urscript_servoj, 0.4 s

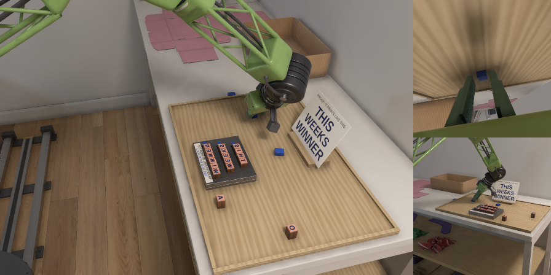R joints -1 57 77 41 60 55, 1003 147 23, -10 57 -82, -98 -17 0, 28. Torso joints 607. Camera 725 -653 651, 13 75 -65, 98 -17 -1
servoj([-0.0101, 0.9921, 1.3437, 0.7152, 1.0479, 0.9609])
rq_move(186)
set_torso([0.607])

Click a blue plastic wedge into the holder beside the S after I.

servoj([-0.0099, 1.0018, 1.3452, 0.7194, 1.0398, 0.9524])
rq_move(233)
